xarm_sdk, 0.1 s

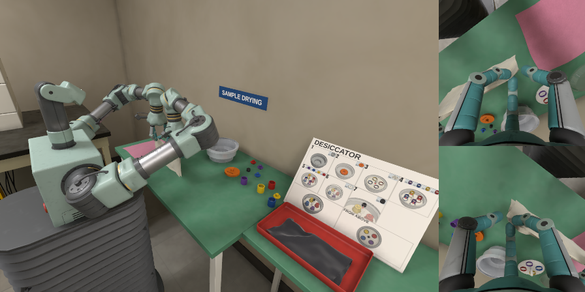R 416 -68 165, 0 -14 -99, -1 99 -14, 12, tips 0 -26 147, 10 3 142, -6 1 143. L 415 143 165, 0 14 -99, 0 99 14, 12, tips 0 27 147, 11 -4 142, -5 0 141. Base. Camera -3 -817 616, 59 68 -44, 76 -65 3
right.set_servo_cartesian([415.9, -68.4, 165.1, -171.8, 0.0, -179.3])
right.set_gripper_position(74)
right.move_thumb(0.0, -26.3, 146.6)
right.move_index(9.8, 2.7, 142.3)
right.move_middle(-6.1, 0.5, 142.7)
left.set_servo_cartesian([415.0, 143.1, 164.9, 171.7, 0.2, -179.8])
left.set_gripper_position(75)
left.move_thumb(0.0, 26.8, 146.5)
left.move_index(10.8, -3.6, 142.5)
left.move_middle(-4.5, -0.4, 141.1)
base.move(0.0, 0.0, 0.0)

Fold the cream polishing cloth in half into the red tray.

right.set_servo_cartesian([402.1, -68.3, 176.0, -171.8, -0.1, -179.3])
right.set_gripper_position(0)
right.move_thumb(0.0, -26.4, 146.6)
right.move_index(3.4, 2.1, 139.3)
right.move_middle(0.7, -0.5, 139.1)
left.set_servo_cartesian([400.3, 142.9, 175.8, 171.7, 0.1, -179.8])
left.set_gripper_position(0)
left.move_thumb(0.0, 26.9, 146.5)
left.move_index(4.0, -2.7, 139.6)
left.move_middle(2.1, 1.4, 137.3)
base.move(-0.1, -0.2, 0.0)
